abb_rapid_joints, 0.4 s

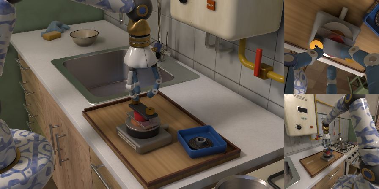R joints -3 16 2 96 -1 68 82, 502 31 169, 1 -1 -100, 23 -97 1, 33, tips 0 -25 147, 21 12 147, -21 12 146. Torso joints 542. Base. Camera 308 -961 660, 17 88 -44, 98 -20 -2
MoveAbsJ [-2.6,15.9,1.9,95.7,-1.0,68.0,81.6], vmax, fine, tool0;
g_MoveTo 33.3;
Set_thumb [0.0,-24.8,146.6];
Set_index [21.3,12.3,146.9];
Set_middle [-21.1,12.5,146.3];
Set_torso [542.2];
Set_base [0.0,0.0,0.0];

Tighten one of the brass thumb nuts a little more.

MoveAbsJ [5.6,17.3,7.6,93.3,-2.4,69.2,30.0], vmax, fine, tool0;
g_MoveTo 32.9;
Set_thumb [0.0,-24.9,146.7];
Set_index [21.1,11.8,146.8];
Set_middle [-21.1,12.7,146.2];
